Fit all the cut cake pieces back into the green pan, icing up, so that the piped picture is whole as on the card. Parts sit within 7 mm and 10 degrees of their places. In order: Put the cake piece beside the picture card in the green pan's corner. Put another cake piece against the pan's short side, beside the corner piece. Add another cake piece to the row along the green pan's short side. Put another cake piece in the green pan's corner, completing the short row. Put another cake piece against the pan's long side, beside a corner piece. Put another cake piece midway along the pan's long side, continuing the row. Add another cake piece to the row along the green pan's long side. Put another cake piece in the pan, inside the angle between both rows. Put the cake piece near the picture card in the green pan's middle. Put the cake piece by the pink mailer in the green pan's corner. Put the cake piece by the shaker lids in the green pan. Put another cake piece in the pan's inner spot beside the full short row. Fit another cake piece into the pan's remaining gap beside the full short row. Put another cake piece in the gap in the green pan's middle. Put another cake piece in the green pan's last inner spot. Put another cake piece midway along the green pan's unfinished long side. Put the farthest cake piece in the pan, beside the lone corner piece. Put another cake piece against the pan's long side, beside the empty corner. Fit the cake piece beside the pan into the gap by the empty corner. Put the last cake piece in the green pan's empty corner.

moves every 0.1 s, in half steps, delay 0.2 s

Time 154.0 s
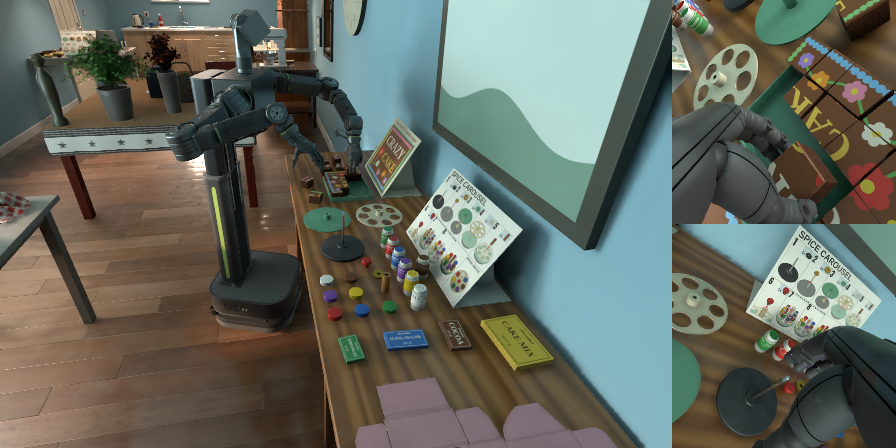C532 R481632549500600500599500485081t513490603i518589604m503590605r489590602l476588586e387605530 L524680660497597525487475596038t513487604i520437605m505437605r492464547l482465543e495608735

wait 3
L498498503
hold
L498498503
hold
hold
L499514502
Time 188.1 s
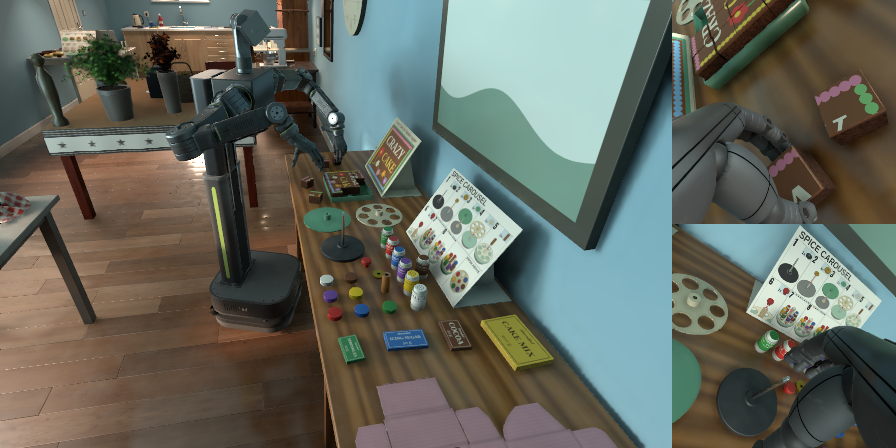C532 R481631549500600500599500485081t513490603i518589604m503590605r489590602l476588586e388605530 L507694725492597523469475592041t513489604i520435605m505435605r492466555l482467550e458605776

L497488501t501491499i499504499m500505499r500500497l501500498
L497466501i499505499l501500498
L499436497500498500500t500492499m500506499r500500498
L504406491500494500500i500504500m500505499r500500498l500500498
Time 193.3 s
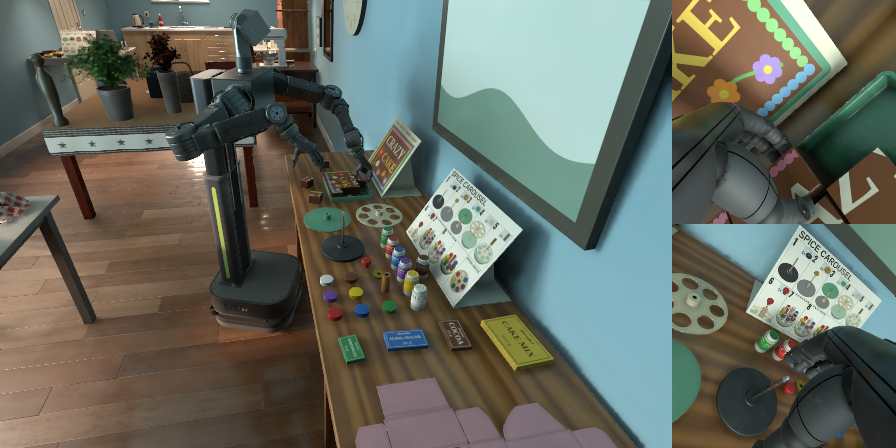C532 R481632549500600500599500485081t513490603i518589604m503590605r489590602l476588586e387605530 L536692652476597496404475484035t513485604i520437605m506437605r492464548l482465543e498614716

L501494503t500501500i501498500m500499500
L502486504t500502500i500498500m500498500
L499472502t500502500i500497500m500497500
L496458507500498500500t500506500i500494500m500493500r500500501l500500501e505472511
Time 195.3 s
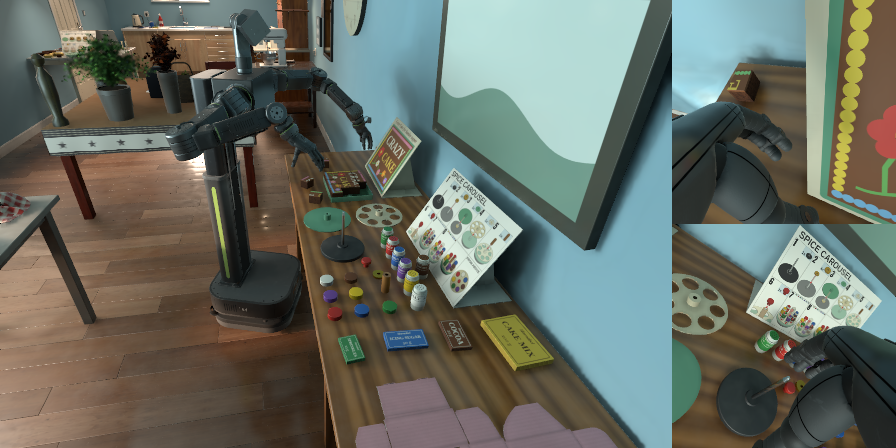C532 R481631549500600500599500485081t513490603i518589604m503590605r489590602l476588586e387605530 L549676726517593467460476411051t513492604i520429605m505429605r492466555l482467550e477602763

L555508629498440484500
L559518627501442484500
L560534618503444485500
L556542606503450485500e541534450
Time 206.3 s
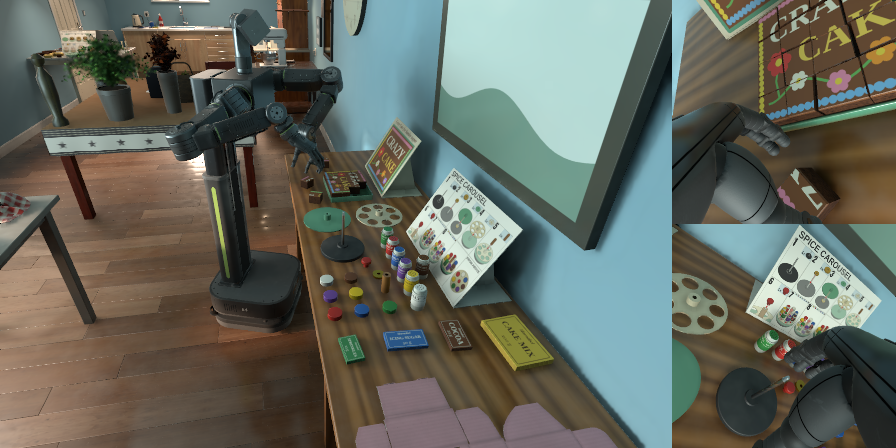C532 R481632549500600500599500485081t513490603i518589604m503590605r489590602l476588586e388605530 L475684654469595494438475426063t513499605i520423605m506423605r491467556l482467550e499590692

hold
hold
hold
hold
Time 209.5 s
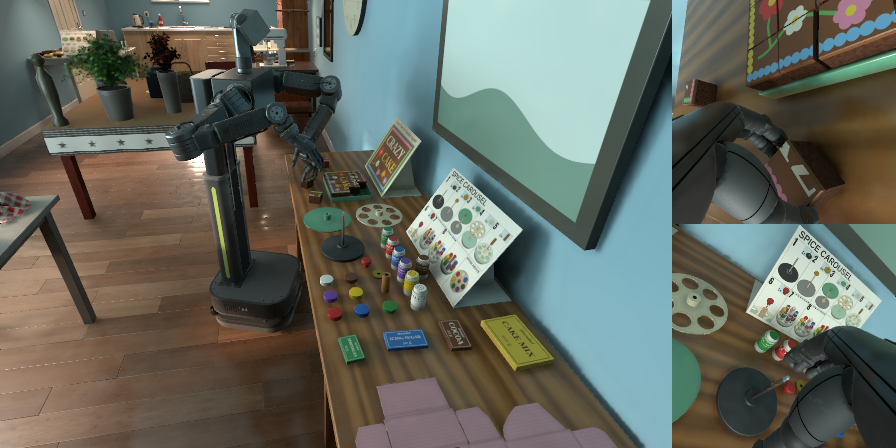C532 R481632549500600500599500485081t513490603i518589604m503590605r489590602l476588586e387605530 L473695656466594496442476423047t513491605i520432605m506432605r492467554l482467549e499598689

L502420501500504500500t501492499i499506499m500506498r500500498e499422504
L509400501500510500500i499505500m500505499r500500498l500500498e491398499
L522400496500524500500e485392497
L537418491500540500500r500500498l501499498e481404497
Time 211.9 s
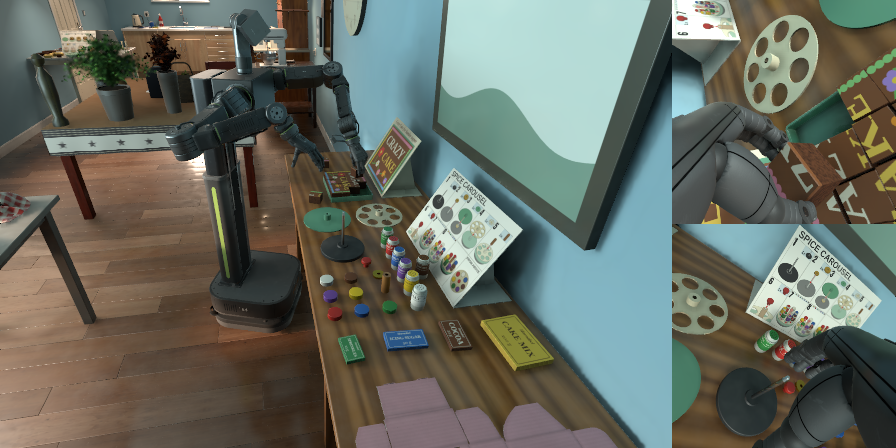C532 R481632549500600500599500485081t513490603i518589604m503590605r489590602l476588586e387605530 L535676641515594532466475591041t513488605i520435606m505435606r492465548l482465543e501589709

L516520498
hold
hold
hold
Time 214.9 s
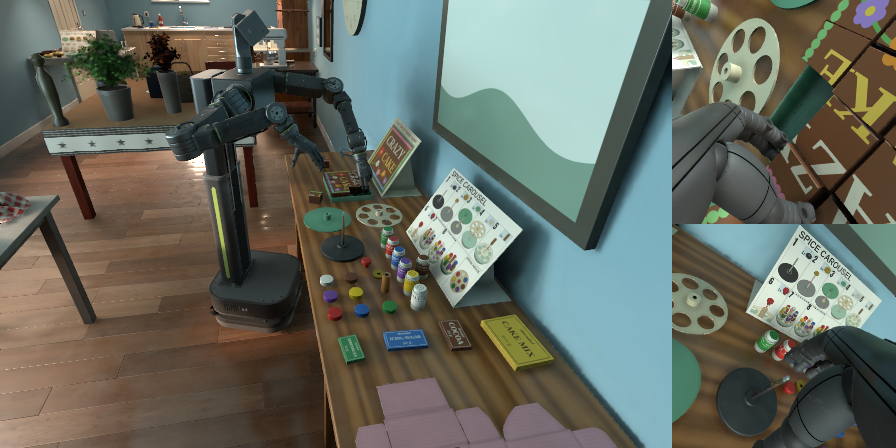C532 R481632549500600500599500485081t513490603i518589604m503590605r489590602l476588586e387605530 L538692641520594528481475595041t512489604i520435606m505435605r492465548l482465543e500604707

hold
hold
hold
hold
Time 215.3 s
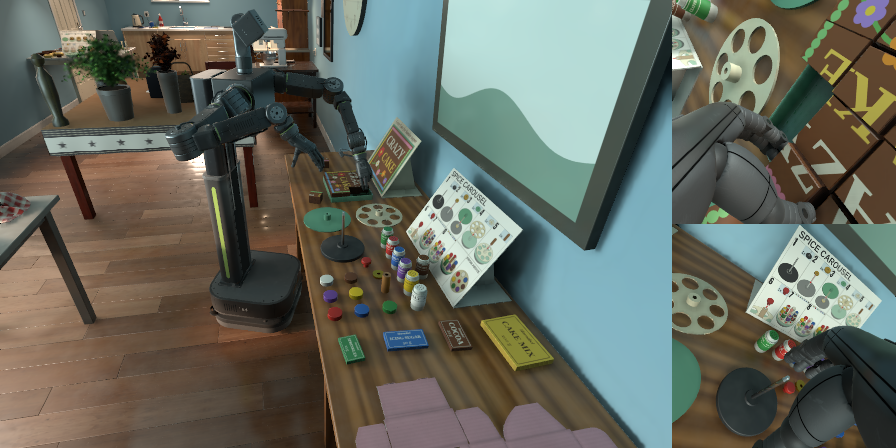C532 R481632549500600500599500485081t513490603i518589604m503590605r489590602l476588586e387605530 L538692641520594528481475595041t512489604i519435605m506435605r491464548l482465543e501604707

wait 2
L498498502t502494500i500503500m500503500
L500496500t501498500i500501500m500501500
L500492498t500501500i500499500m500499500
L500486498i500499500m500499500
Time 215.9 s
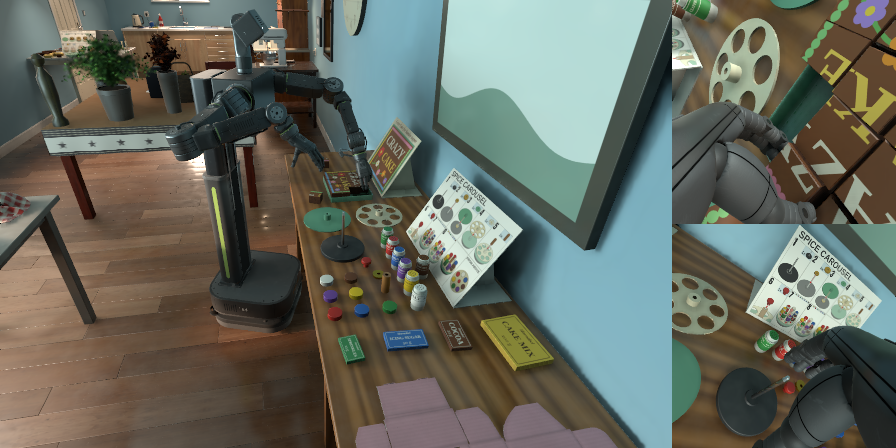C532 R481632549500600500599500485081t513490603i518589604m503590605r489590602l476588586e387605530 L538692641520594528481475595042t513489604i519435605m506435605r491464548l482465543e501604707

L498472502t499502500i500498500m500498500
L494456504500502500500t499503500i500497500m500497500
L484432502500512502500t500506500i500493500m500493500r500501502l500501501
L472418496500526504500t500510500i500489500m500489500r500502503l500502504
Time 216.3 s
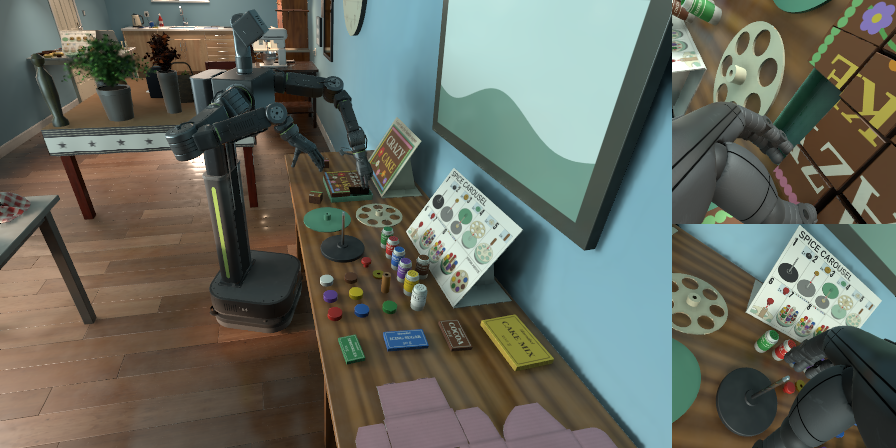C532 R481632549500600500599500485081t513490603i518589604m503590605r489590602l476588586e387605530 L538687640520594528482476595047t512492604i519432605m506432605r491464548l482465543e501601708

L452430486500544506500t501508500r500501502l500501503e502466520
L436456478500560508500m499494500r500501505l501502503e500484512
L422480472502572510500l501502503
L418494470504580510500l501501503
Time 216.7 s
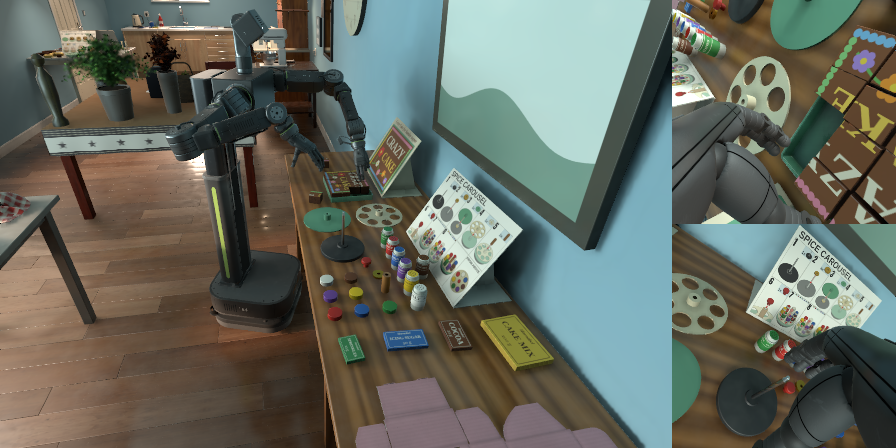C532 R480632549500600500599500485081t513490603i518589604m503590605r489590602l476588586e387605530 L530676637524595522509475597065t513500604i520422605m506422605r491466552l482467547e501595712

L414498470504582510500
L412500470504584512500r500500502
L412500470506584512500l500500501e500524460
L412498468506584510500
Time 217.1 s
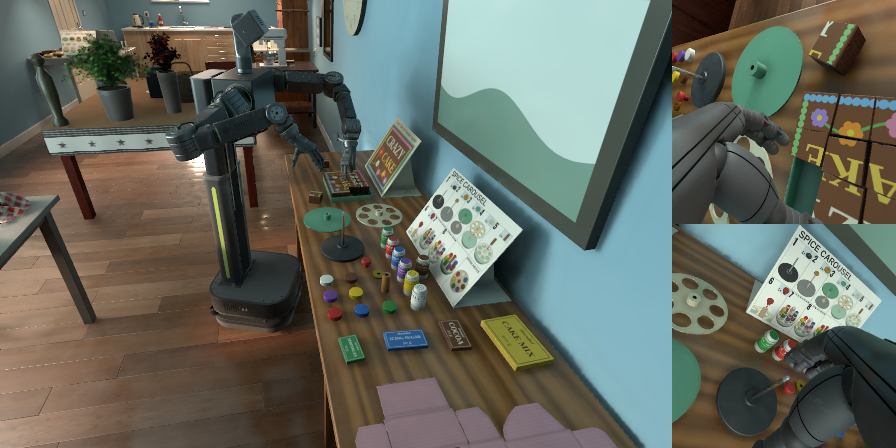C532 R481632549500600500599500485081t513490603i518589604m503590605r489590602l476588586e387605530 L515676632527596513554474580066t513501604i520422605m505422605r491466555l482468549e501599710

L412500468508584508500l500500501
L412500468508582506500
L412510468510582506500
L414520468510582504500e486520418
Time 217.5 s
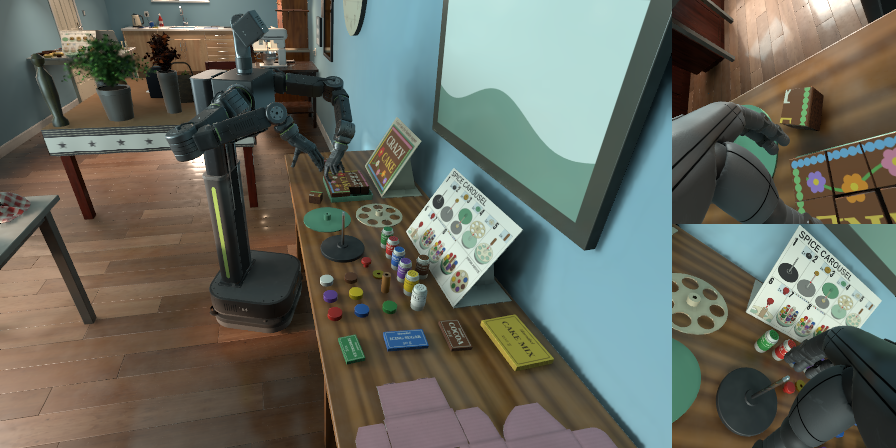C532 R481632549500600500599500485081t513490603i518589604m503590605r489590602l476588586e387605530 L501676626527596504587474543066t513501604i520422605m505422605r491466556l482468550e500602701

L420536470510578504500e480526414
L426546474510570502500e476536422
L444544482508552500500e476550444
L462536488504536500500e480550466
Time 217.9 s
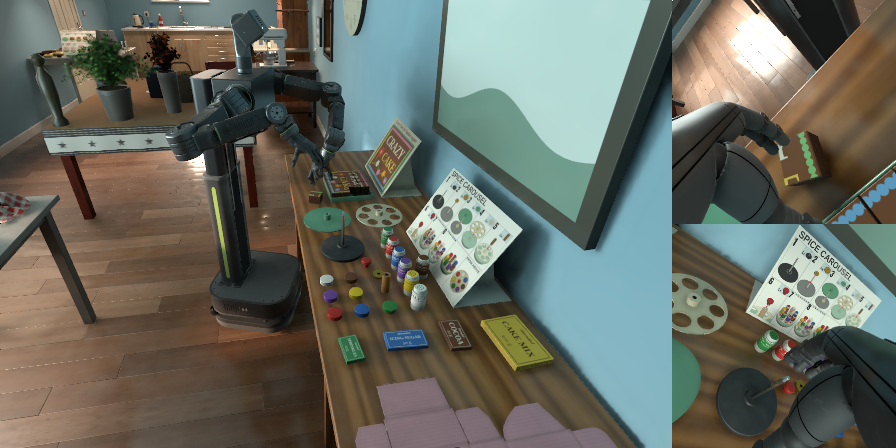C532 R481632549500600500599500485081t513490603i518589604m503590605r489590602l476588586e387605530 L488681621525597499597475503066t513501604i520422605m505422605r491466556l482468550e498607688

L480520496502518500500e486538482
L490510500e492520492
Le498504496
hold
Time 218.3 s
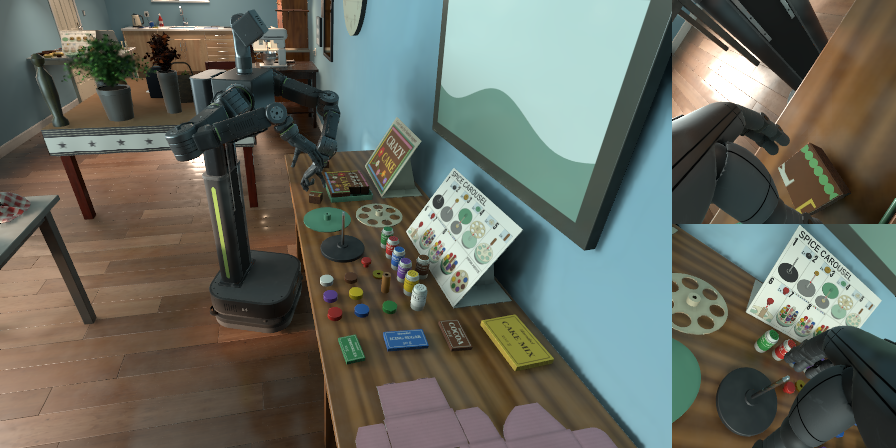C532 R481631549500600500599500485081t513490603i518589604m503590605r489590602l476588586e388605530 L484686619525597497596475486066t513501604i520422605m505422605r491466556l482468550e495614683

hold
hold
L498518502e492526500
L498538502498500500500e486546500
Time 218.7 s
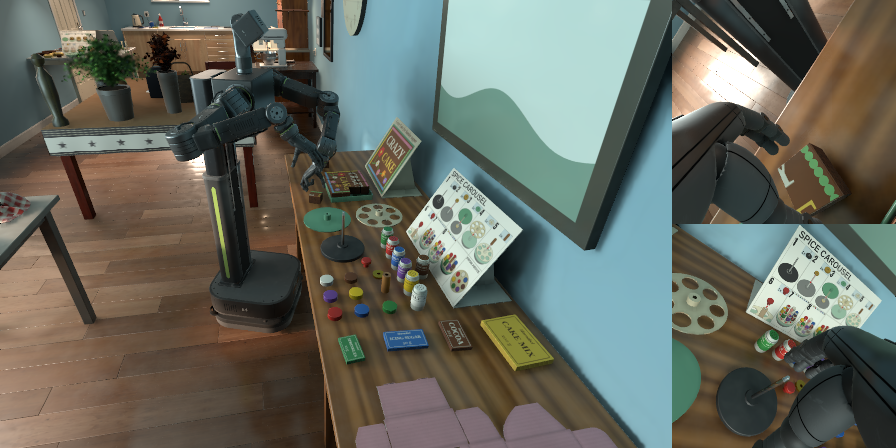C532 R481632549500600500599500485081t513490603i518589604m503590605r489590602l476588586e388605530 L484686619525597497596475487066t513501604i520422605m505422605r491466556l482468550e495613683

L498546502e484550500
L498540502e486540498
L498524502e490526498
L498510502
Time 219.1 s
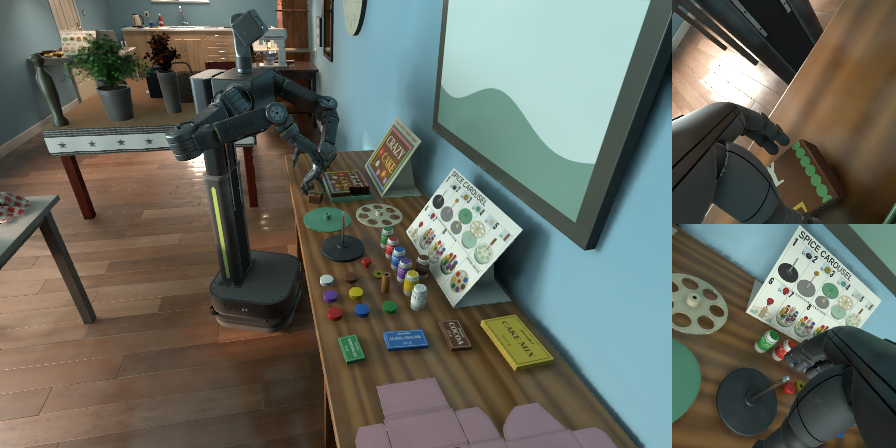C532 R481632549500600500599500485081t513490603i518589604m503590605r489590602l476588586e387605530 L484694619524597496596475487066t513501604i520422605m505422605r491466556l482468550e493621684

hold
hold
Lt500496500i500502500m500503500
Lt500494500i500505500m500505500
Lm500505500
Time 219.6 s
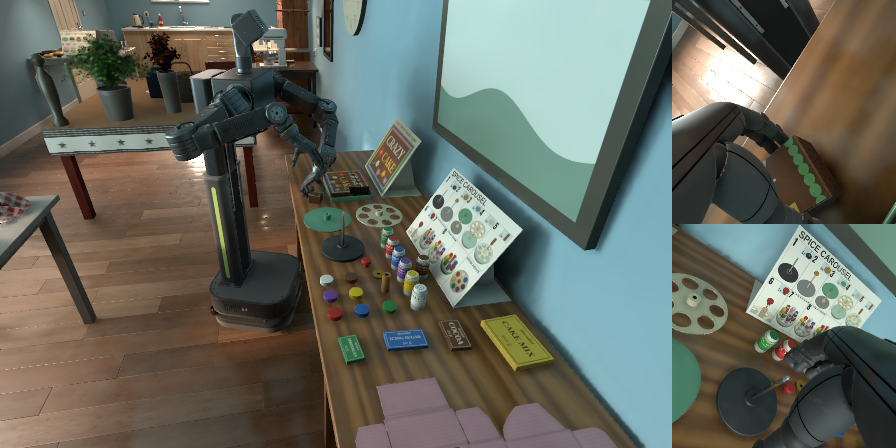C532 R481632549500600500599500485081t513490603i518589604m503590605r489590602l476588586e387605530 L484695619525597496596475487063t513499604i519423605m505423605r491466556l482468550e492622684

Lt500494500i500505500m500505500
Lt500495500i500505500m500505500
Lt500495500m500505500
Lt499500500i500501500m501500500
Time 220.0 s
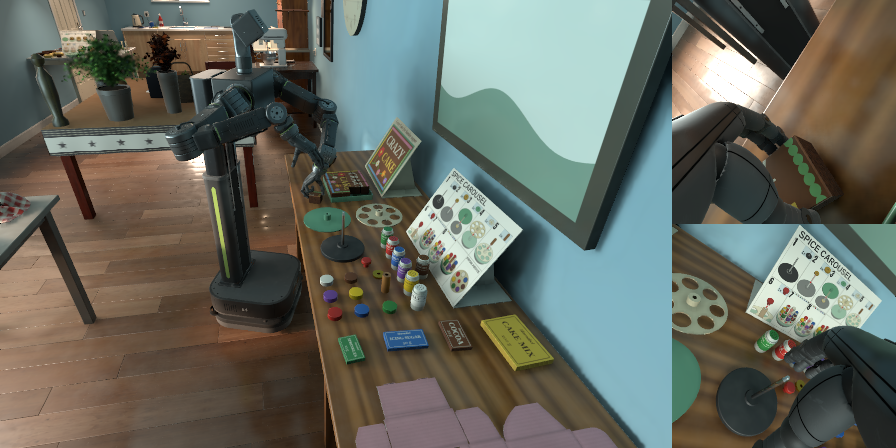C532 R481632549500600500599500485081t513490603i518589604m503590605r489590602l476588586e387605530 L484694619525597496596475487052t513493604i519429605m505428605r491466556l482468550e492622684

Lt500495500i500501500m500501500r500500499l500500499
Lt500490500i500503500m500503500r500500497l501500498
hold
L498496502i500505500m500505500l501500498
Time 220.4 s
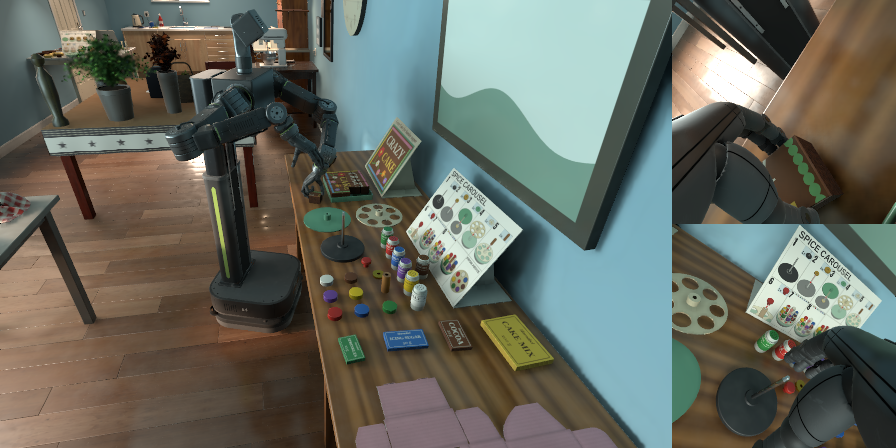C532 R481632549500600500599500485081t513490603i518589604m503590605r489590602l476588586e387605530 L484694619525597496596475487050t513492605i520429605m505429605r491466554l482468549e492622684

L498476502r500500498l501500498
L498452502i500505500m500506499r500500498
L500420502500496500500r500500498l500500498
L504398502500490500500e522444514
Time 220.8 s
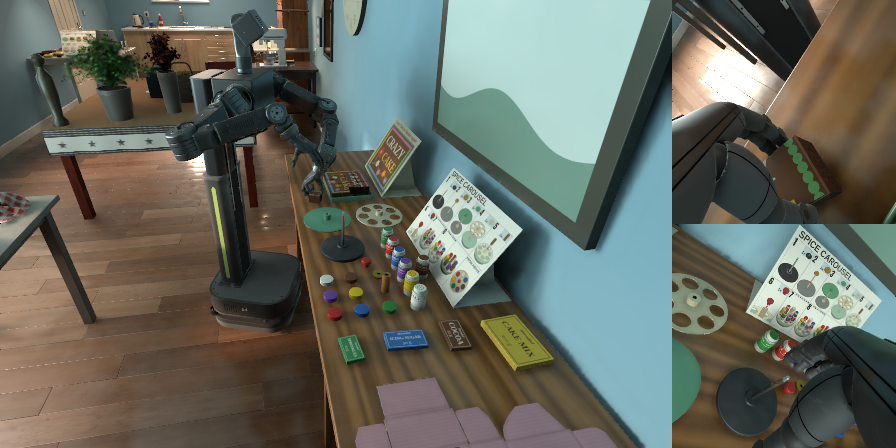C532 R481632549500600500599500485081t513490603i518589604m503590605r489590602l476588586e387605530 L484691619525597496596475487048t513491605i520430606m505430606r491466552l483468547e493621684

L510400504500474500500t501492499r500500498l500500498e524432518
L518416506500458500500
L526448506500440502500
L534476506500428502500t500492499i500505499r500499498l500499499
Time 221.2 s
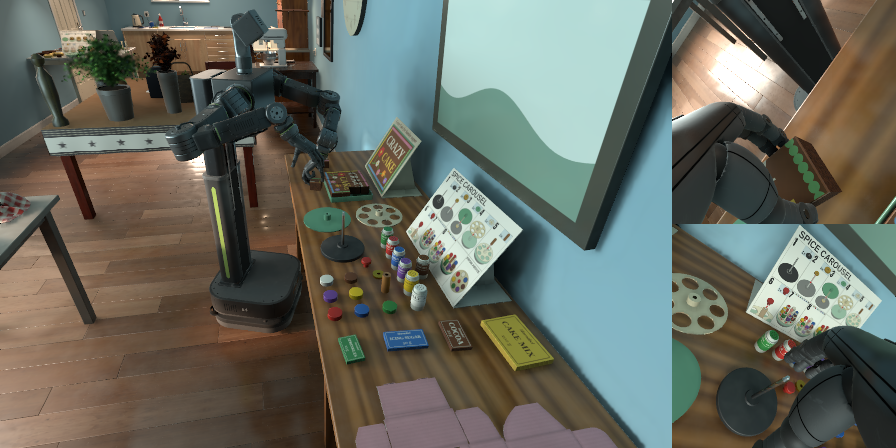C532 R481632549500600500599500485081t513490603i518589604m503590605r489590602l476588586e387605530 L485675619526597499597474500046t513490604i520431606m505431605r492467550l482467545e497610688

L538492506500420502500
L538498506500418500500
L538498508500416500500e508490534
L538498508500416500500
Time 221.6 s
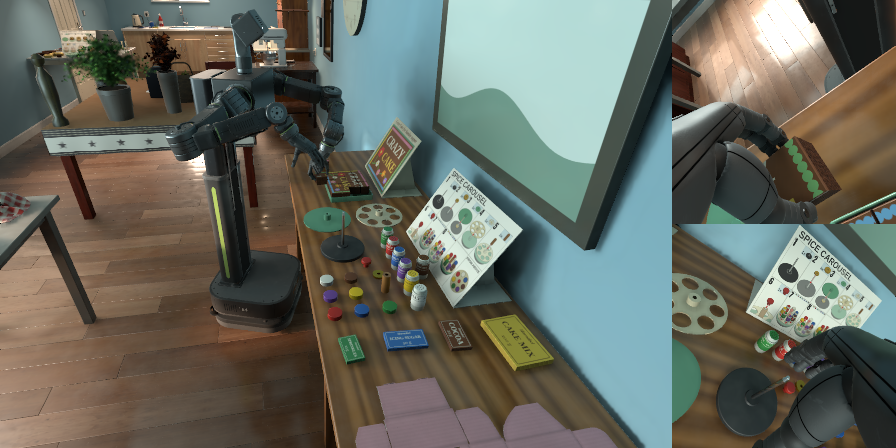C532 R481632549500600500599500485081t513490603i518589604m503590605r489590602l476588586e387605530 L492672620522597511587475542045t513489604i520431605m505431605r492466548l482467544e499609695

L538498508500418500500
L538498508498418500500
L538498508498418500500
L538498508500418500500e504482522
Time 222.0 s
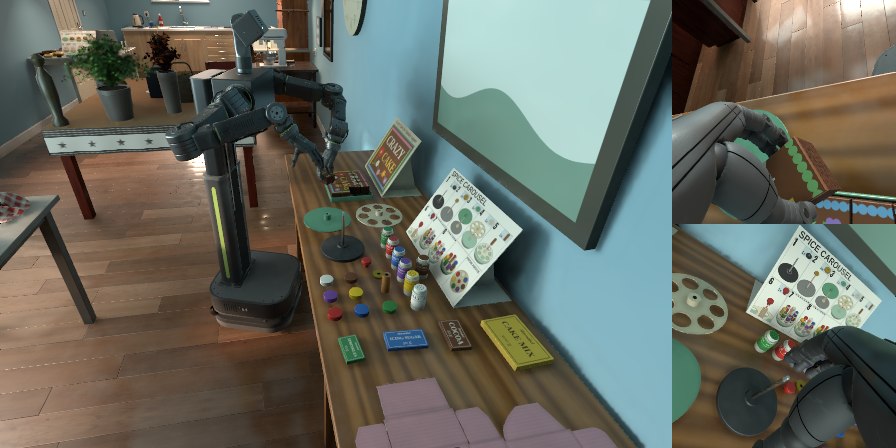C532 R481632549500600500599500485081t513490603i518589604m503590605r489590602l476588586e387605530 L498672621515597521556475579045t513489604i520432605m505431605r492466548l482467544e500607701

L540498508500416500500
L538498508500416500500
L538498508498416500500
L538498510498418500500
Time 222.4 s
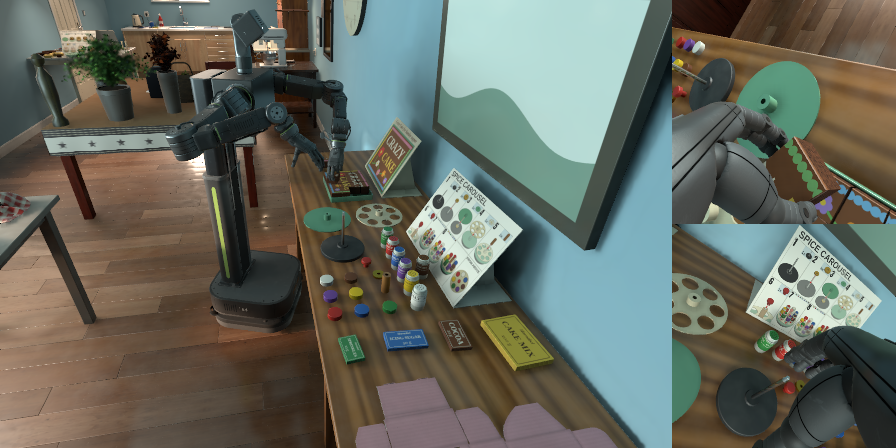C532 R481632549500600500599500485081t513490603i518589604m503590605r489590602l476588586e387605530 L505672622503597525510475596045t513489604i520432605m505431605r492466548l482467544e500604705

L538498510498418500500
L538500510500418500500e502488496
L538500510500416500500
L538498510500416500500t501493500m500504499r500499499l500499499
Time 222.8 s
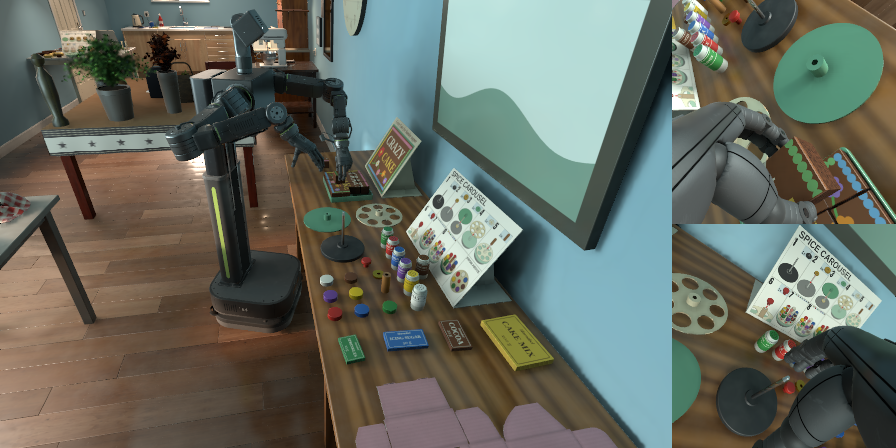C532 R481632549500600500599500485081t513490603i518589604m503590605r489590602l476588586e387605530 L513672624489597522457475587044t513489604i520432605m505431605r492466548l482467544e501603707

L538496510500416500500
L538498510500418500500
L538498512500418500500
L538500510500418500500e498496474
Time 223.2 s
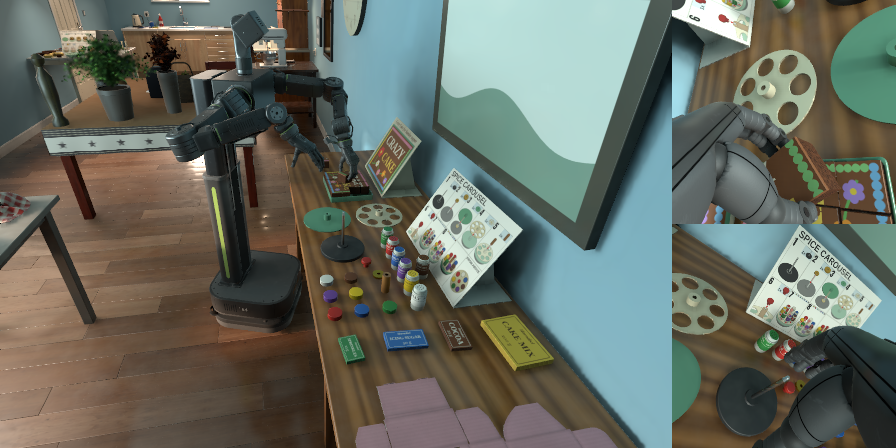C532 R481632549500600500599500485081t513490603i518589604m503590605r489590602l476588586e388606530 L518672625480597515424475560044t514489605i520432605m505432605r492465548l482466543e501603705

L538508512500416500500e498494466
L536516512500416500500
L534528512500422498500
L530536510502430498500
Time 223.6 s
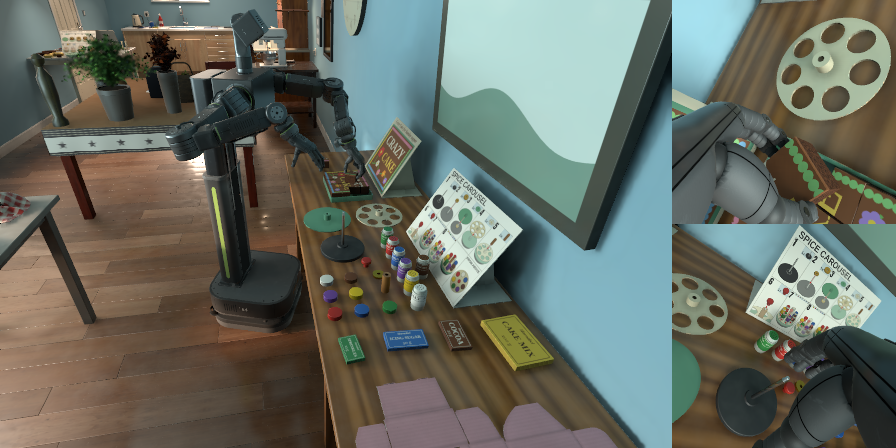C532 R481632549500600500599500485081t513490603i518589604m503590605r489590602l476588586e387605530 L525673626475597503405474516044t514489605i520432605m505432605r492465548l482466543e500603701

L522536508502446498500e492522466
L514530506500464500500e494512472
L506518504500480500500e496504482
hold
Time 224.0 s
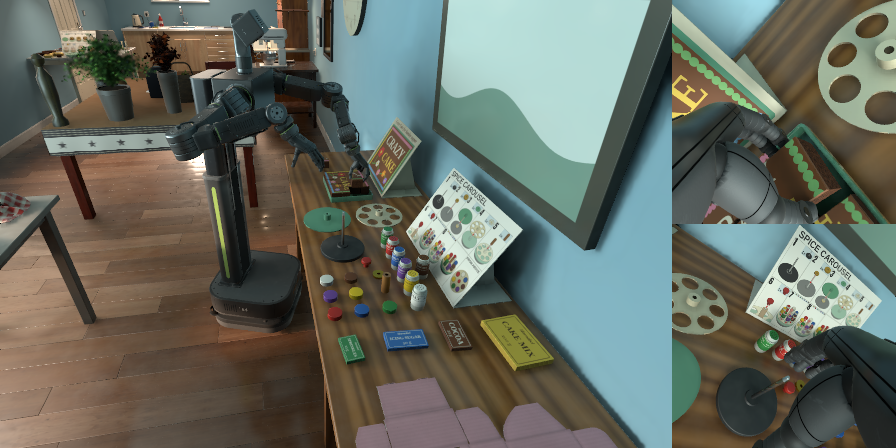C532 R481632549500600500599500485081t513490603i518589604m503590605r489590602l476588586e387605530 L530679627475597495405475482044t514489605i520432605m505432605r492465548l482466543e499606695

hold
hold
L498514502500502498500
L496528504500504498500
L496534508
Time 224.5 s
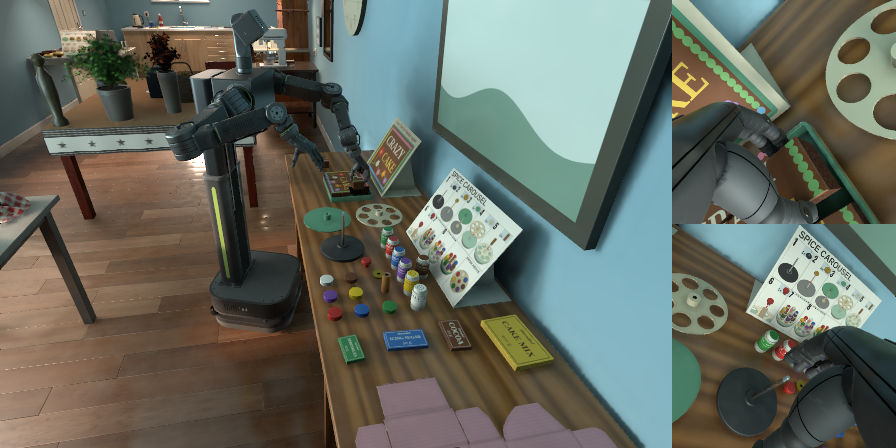C532 R481632549500600500599500485081t513490603i518589604m503590605r489590602l476588586e387605530 L530681627476597494406475478044t514489605i520432605m505432605r492465548l482466543e499607694

L496526510
L496520510
L498514508
L498516504
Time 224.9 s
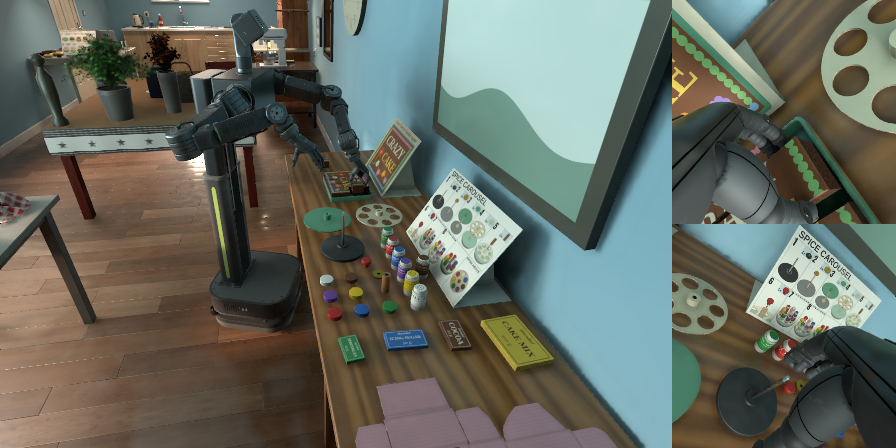C532 R481632549500600500599500485081t513490603i518589604m503590605r489590602l476588586e387605530 L530686628476597495405475480044t514489605i520432605m505432605r492465548l482466543e498610694

L498518502
L494522500
L492520500
L492514500
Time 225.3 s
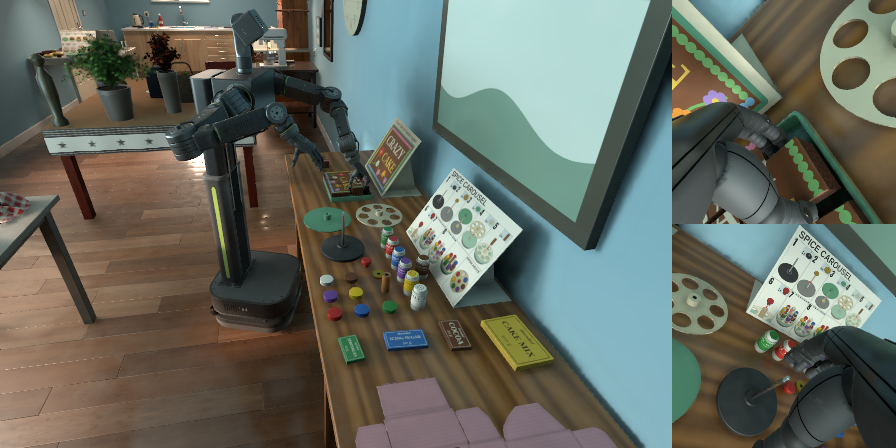C532 R481632549500600500599500485081t513490603i518589604m503590605r489590602l476588586e387605530 L530689628476597495405475480044t514489605i520432605m505432605r492465548l482466543e498612694

L496508502
hold
hold
L498502502t501491499i499505500m500505500r500499500
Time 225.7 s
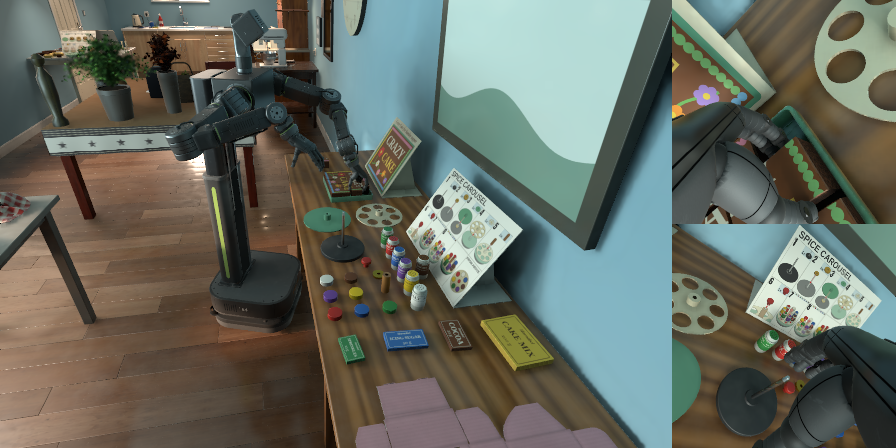C532 R480632549500600500599500485081t513490603i518589604m503590605r489590602l476588586e387605530 L529692628476597495405475480045t514489605i520432605m505432605r492465548l482466543e497613693

hold
hold
L498498502t500496500i500502500m500502500
L500496502t499500500i501500500m500500499r500501500
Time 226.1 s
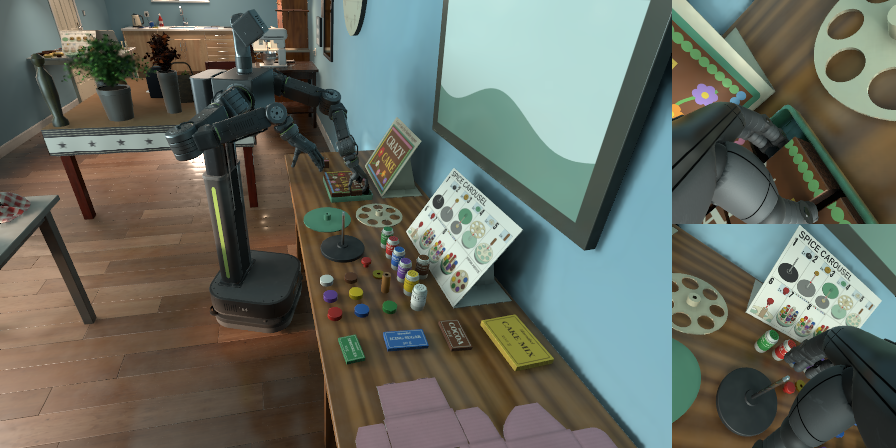C532 R481632549500600500599500485081t513490603i518589604m503590605r489590602l476588586e387605530 L529692628476597495405475480044t514489605i520432605m505432605r492464548l482466543e497614693

L502492502t500501500i500499500m500499499
L502486504t500502500i500498500m500498500
L498474504t500502500i500497500m500497500e506480500
L494458506500504500500t500504500i500496500m500496500r500500501l500500501
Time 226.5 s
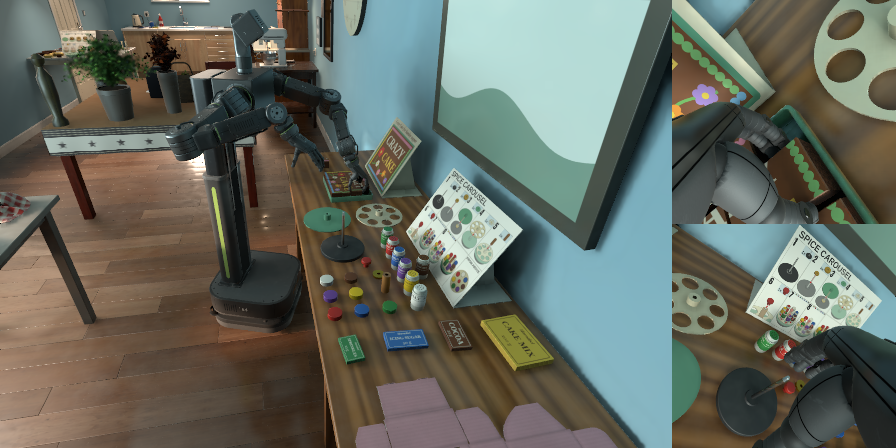C532 R481632549500600500599500485081t513490603i518589604m503590605r489590602l476588586e387605530 L530691628476597495405475480046t513490605i520431605m505431605r492465548l482466543e498613694

L486436520500512500500t500507500i500493500m500493500r500502502l500500502
L480420542500524500500m500495500r500501505l500501502
L468434574500540500500t499504500r500500504l501501505
L456458602500556500500r500500503e505454628
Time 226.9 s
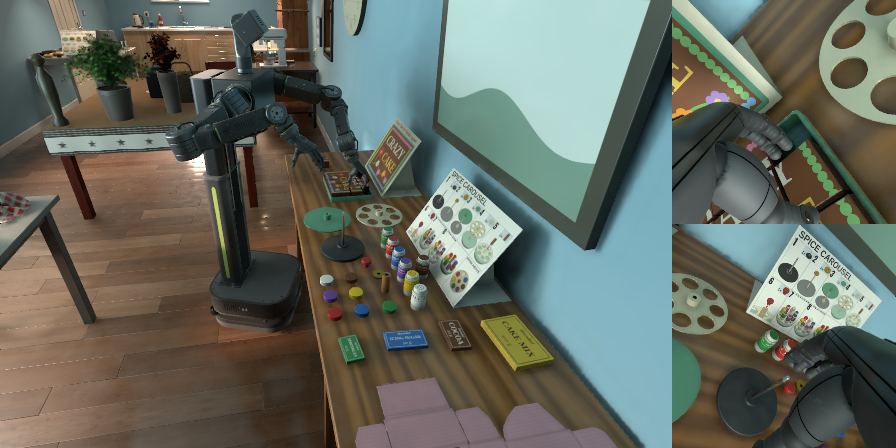C532 R481632549500600500599500485081t513490603i518589604m503590605r489590602l476588586e387605530 L528684630476597496404476484057t513495605i520426605m506426605r492466549l482466544e500606699

L447482622500568502500r500500502l500500503e493462642
L441492632500574502500r500500502e479466648
L439498634502578502500l500500501
L437498636502578502500r500500502
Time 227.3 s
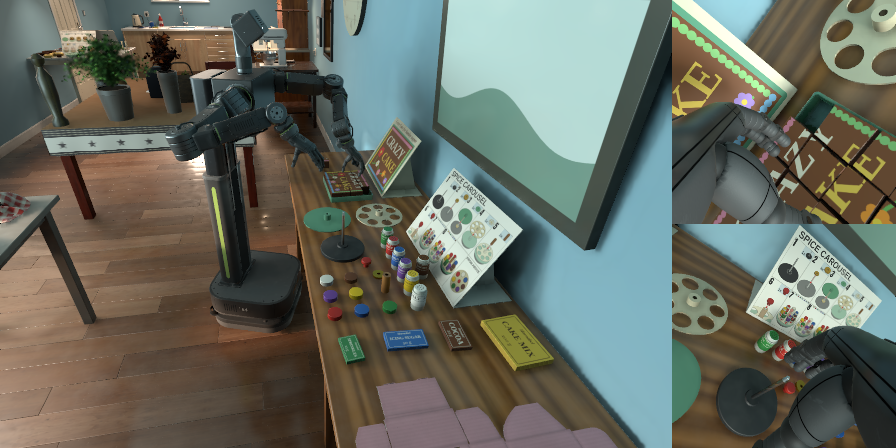C532 R481632549500600500599500485081t513490603i518589604m503590605r489590602l476588586e387605530 L521677647477597504404477516061t513498605i520423605m506424605r492466553l482467549e499599723

L437500636502578502500l501501501
L437500636500578502500
L439500636500578502500e407490634
L439502636500578502500e393506629
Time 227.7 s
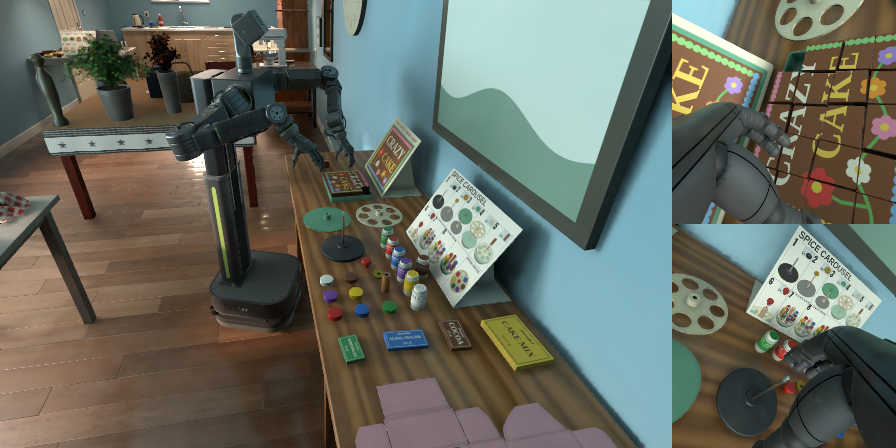C532 R481632549500600500599500485081t513490603i518589604m503590605r489590602l476588586e387605530 L510676674482597516425476562061t512498605i520423605m506424605r492466555l482467550e489595748

L439510636500578500500e379522619
L439520634500578500500e376522603
L443532628500572500500e386526577
L447542616500566502500
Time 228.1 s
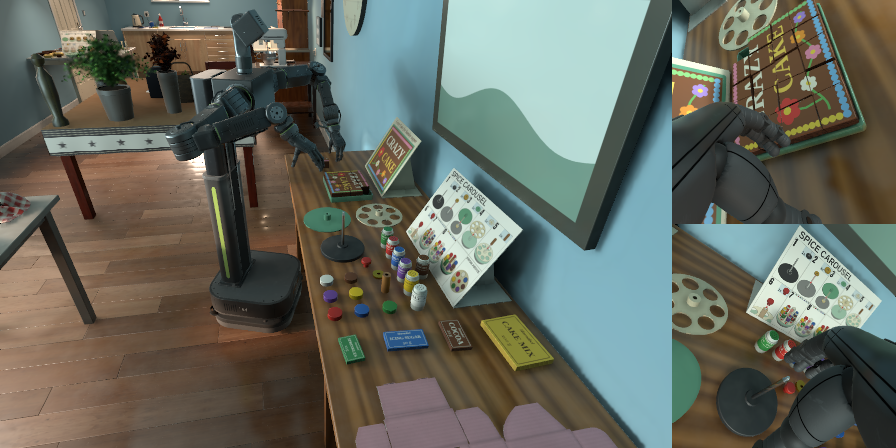C532 R481631549500600500599500485081t513490603i518589604m503590605r489590602l476588586e387605530 L501677694489597522456476586061t512498605i520423605m505424605r492466555l483467550e469597770

L458542590502550502500
L472534562502534500500
L484520534502520500500
L492510516
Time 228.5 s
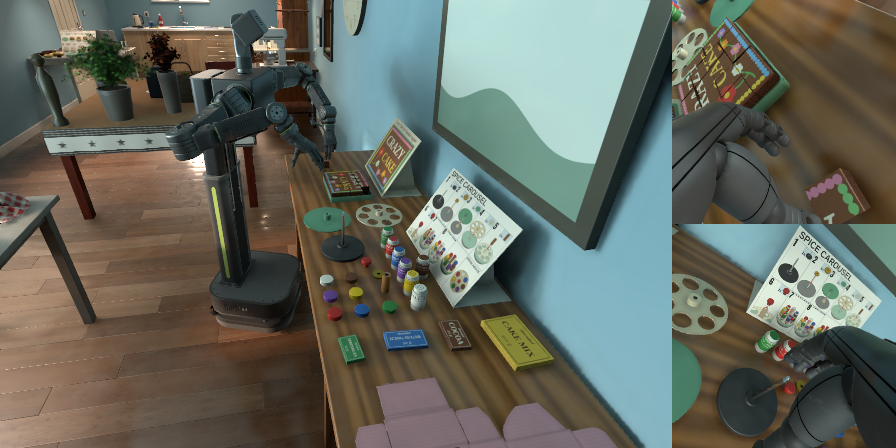C532 R480631549500600500599500485081t513490603i518589604m503590605r489590602l476588586e388605530 L492684714498597524492476597061t512498605i520423605m505424605r492466555l483467550e456600777

hold
hold
hold
L498520500500498500500t500498500i500503500m500503500
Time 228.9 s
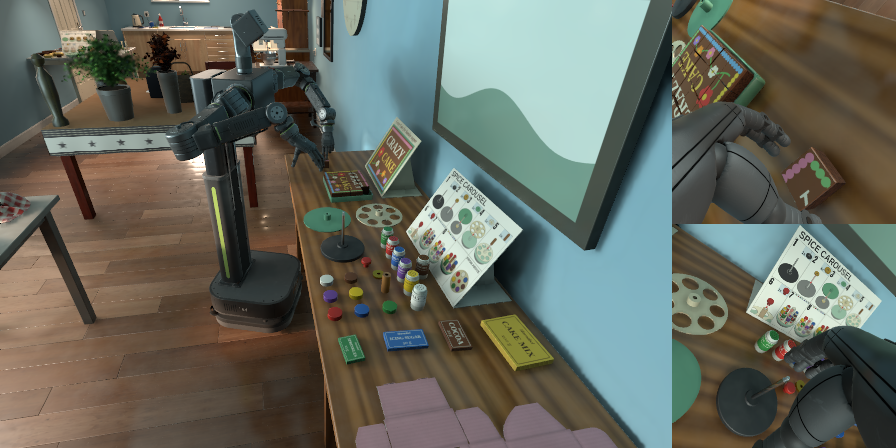C532 R481631549500600500599500485081t513490603i518589604m503590605r489590602l476588586e388605530 L492686716499597525496475597061t512498605i520423605m505424605r492466555l483467550e455600778

L498538498t500496500i500505500m500505500
L498546498i500505500
L498540500t500500499i500501500m500501500
L498524500t500495500i500503500m500503500r500500499
Lt500499500i500501500m500501500r499500500
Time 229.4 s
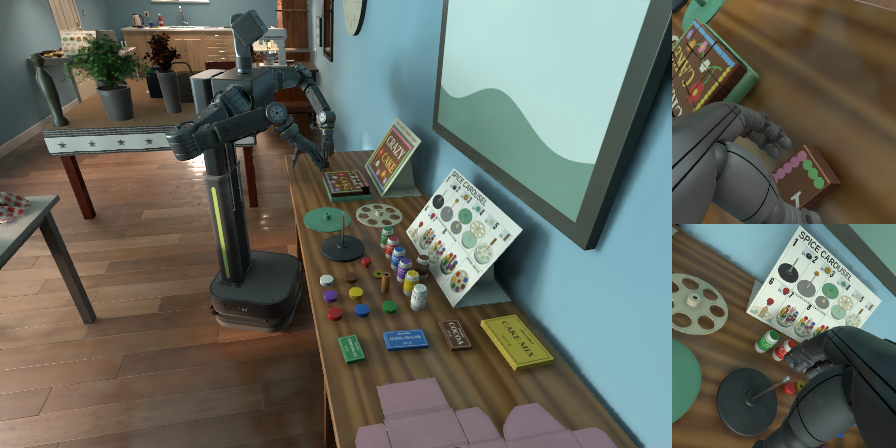C532 R481631549500600500599500485081t513490603i518589604m503590605r489590602l476588586e388605530 L492692715499597525495475597054t513494605i520428605m505428605r492466555l483467550e458602776

L498502500500500500500t500496500i500503500m500502500
Lt500501500i500499500m500499500
Lt500501500i500499500
Lt500501500i500499500
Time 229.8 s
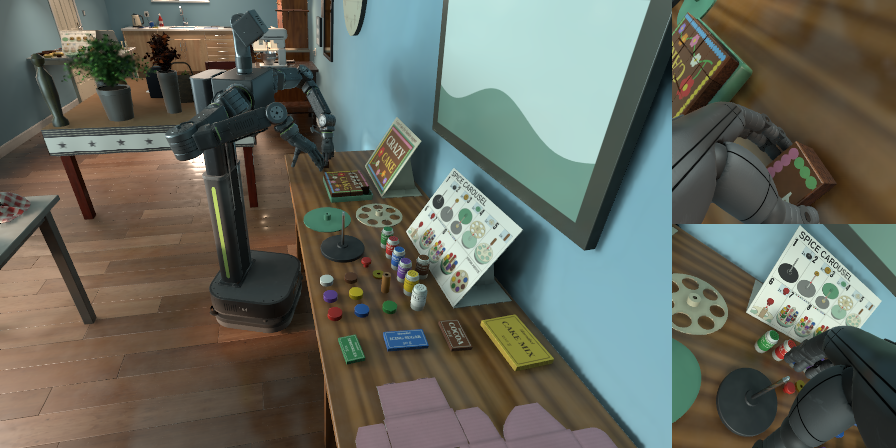C532 R481631549500600500599500485081t513490603i518589604m503590605r489590602l476588586e388605530 L491694715498597525495475597051t513493604i520429605m505429605r491466555l482468550e459602775

hold
hold
L498498500
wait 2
Lt500495500i500505500m500505500
hold
Lt500495500i500505500m500505500
Lt500496500i500505500m500505500
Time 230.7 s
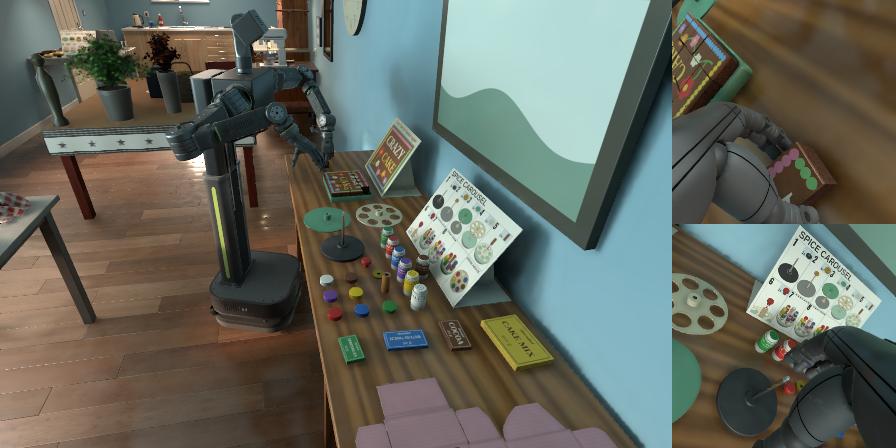C532 R481631549500600500599500485081t513490603i518589604m503590605r489590602l476588586e388605530 L492694715498597525495475597045t513490604i520432605m505432605r491466555l482468550e459602775

Lt500496500i500505500m500505500
Lt500496500i500505500m500505500
Lt500499500i500501500m500501500
Lt500494499i500502499m500501499r500500499l500499499
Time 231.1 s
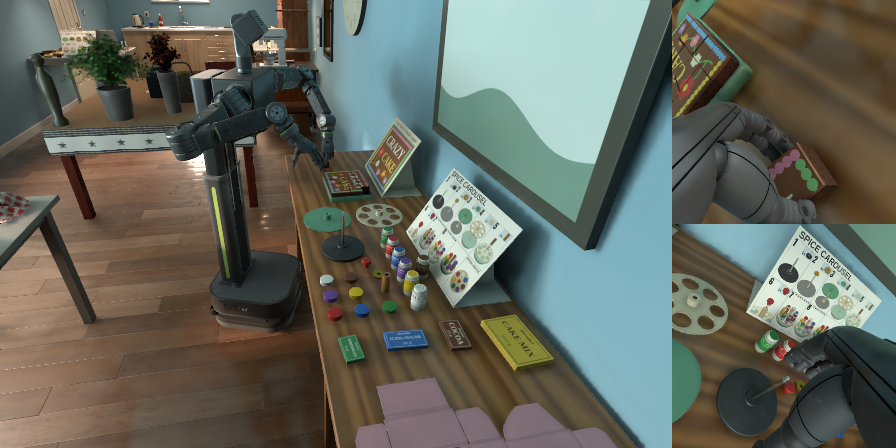C532 R481631549500600500599500485081t513490603i518589604m503590605r489590602l476588586e388605530 L492694715498597525495475597038t513488605i520437605m505437605r491466555l482468550e459602775

Lt501491499m500502499r500500497l500500498
Li500503500
L498486500t501492499i499505500m500505499l501500498
L498466500t500493499r500500498l501499498
L500436498500498500500t500493499i499506499m500506499r500500498
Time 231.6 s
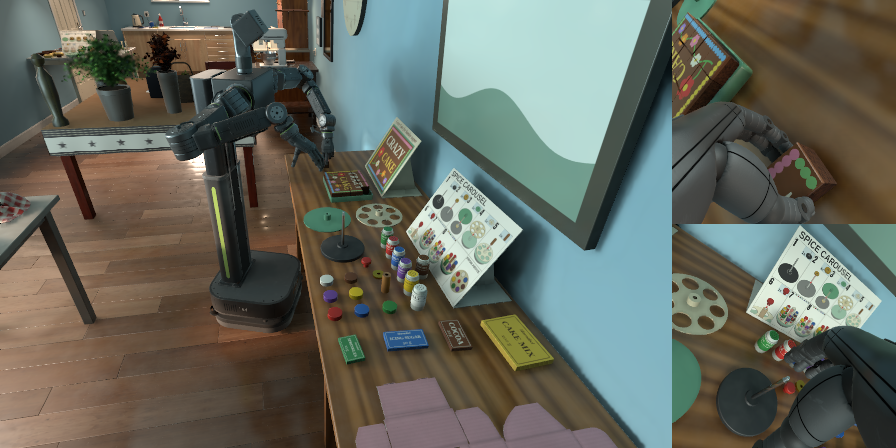C532 R481631549500600500599500485081t513490603i518589604m503590605r489590602l476588586e388605530 L491694715498597525495475597036t513485604i520436605m506436605r491467553l482467548e459602776

L504406492500494500500t500492499r500500498l500500498
L516396474500484500500
L530406450500472500500m500503499r500500498l500500498
L548434422500456502500
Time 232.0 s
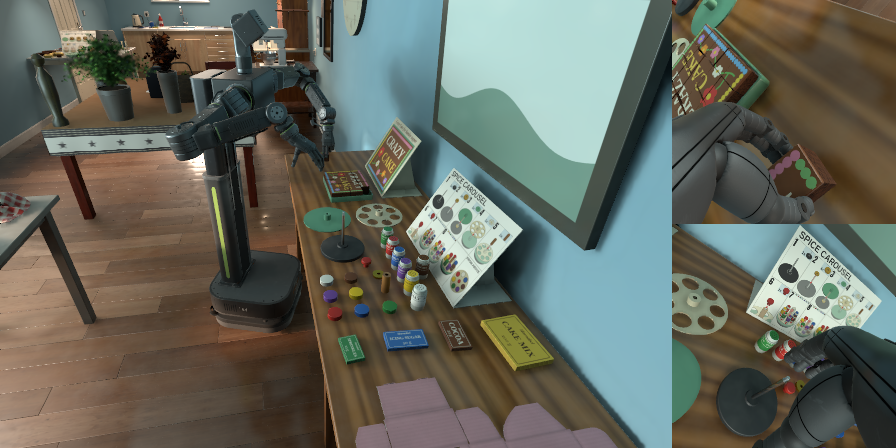C532 R480631549500600500599500485081t513490603i518589604m503590605r489590602l476588586e388605530 L492680714498597525491475596034t513485604i519438605m506438605r491467551l482467546e454599778

L562464398500442502500
L569486384500434500500
L571496376498430500500r500499499l500499499
L571498374498428498500
